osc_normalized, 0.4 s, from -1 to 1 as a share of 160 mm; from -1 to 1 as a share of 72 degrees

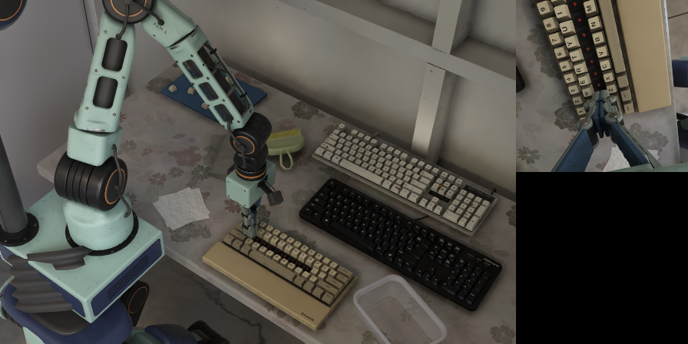R 271 -201 48, 0 1 -100, -100 0 0, 0. Base. Camera -599 -873 1332, 56 42 -71, 60 -80 0

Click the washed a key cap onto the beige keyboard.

[-0.001, 0.003, -0.057, 0.000, 0.000, 0.000, 1.00, 0.000, 0.000, 0.000]
